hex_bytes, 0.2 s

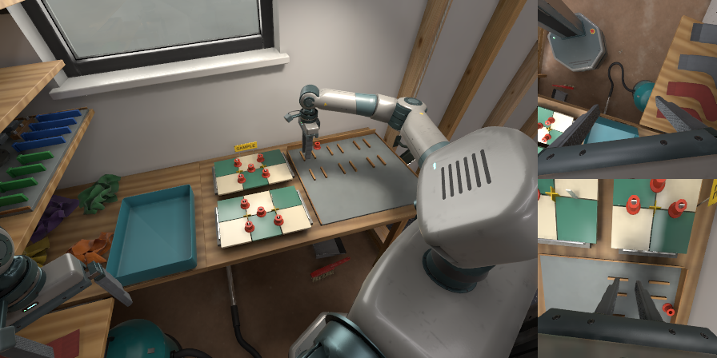R 121 691 847, 0 100 -1, -17 1 99, 36. L -371 501 138, 0 100 0, -76 0 -65, 128. Base. Camera 817, -4 70 71, 100 6 0

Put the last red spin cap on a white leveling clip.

7688BB80D7FA7FC61DB8A800800800800800800000800800800
